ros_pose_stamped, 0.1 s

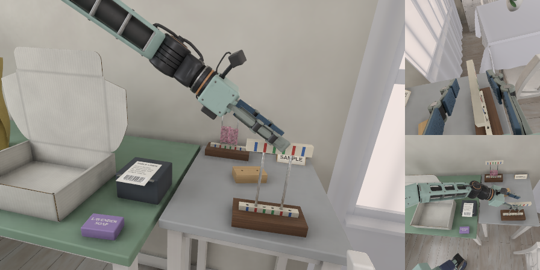R 692 7 223, 58 -61 -54, -72 -69 0, 60. Camera 262 -271 389, 59 73 -34, 79 -62 5
pose: {position: {x: 0.6919, y: 0.0072, z: 0.2227}, orientation: {x: 0.806, y: -0.345, z: 0.441, w: 0.188}}
gripper: {position: 0.0595}

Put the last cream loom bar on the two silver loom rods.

pose: {position: {x: 0.6779, y: 0.0151, z: 0.2417}, orientation: {x: 0.806, y: -0.346, z: 0.441, w: 0.189}}
gripper: {position: 0.0605}
